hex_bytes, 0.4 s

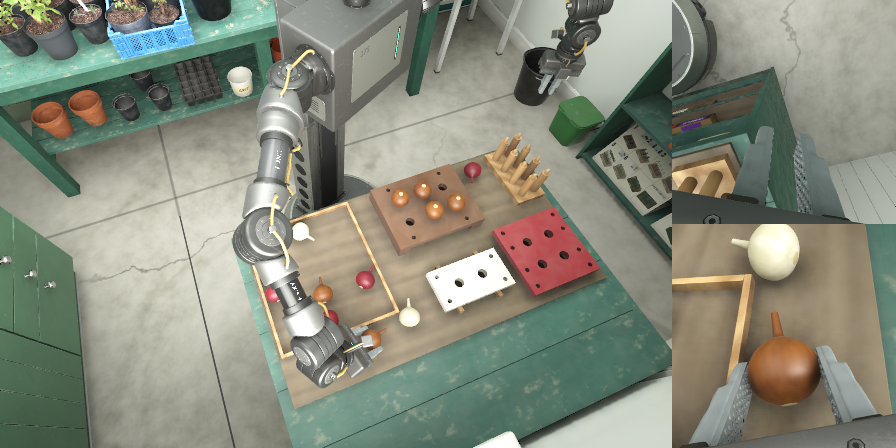R 84 1030 228, 58 71 39, 56 0 -83, 51. L 653 900 967, 0 100 0, 99 0 -14, 19. Base. Camera 1068, 0 88 48, 100 0 0

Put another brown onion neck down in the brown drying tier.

8687F77BA811811810984800800800800800800D4B800800800
